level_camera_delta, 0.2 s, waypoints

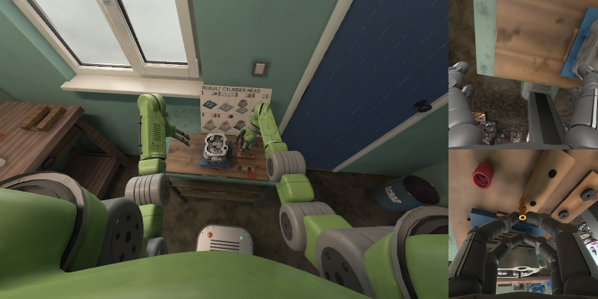R 89 719 457, -36 91 -19, 35 -6 -94, 5, tips 18 -11 146, 18 10 146, -18 8 145, -18 -7 145. L -264 628 430, -1 100 3, 100 1 7, 126, tips 19 83 142, 18 -82 141, -18 -82 142, -18 82 142. Base. Head 5 58. Camera 810, 0 85 53, 100 0 0

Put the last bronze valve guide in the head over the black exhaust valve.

R481466494501502500495t500503499i500496498m500499500r500501500 L500500500t500499501i500500500m500499499r500500500 B500500500 E500500
